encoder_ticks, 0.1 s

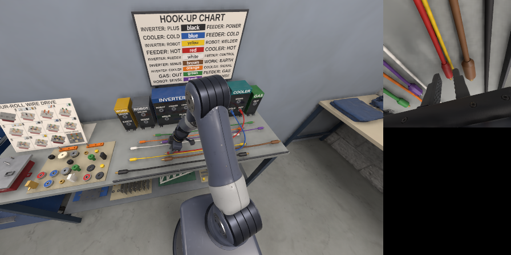R joints -16 45 98 42 37 -107, 458 208 37, 0 42 -91, -100 1 1, 24. Torso joints 574. Base. Head -8 48. Camera 19 143 718, 66 -9 -74, -14 -99 0
1867,2563,3163,2526,2474,829,24,574,0,0,2048,1957,2594

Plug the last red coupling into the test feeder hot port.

1865,2581,3163,2542,2456,809,24,574,0,0,2048,1957,2594
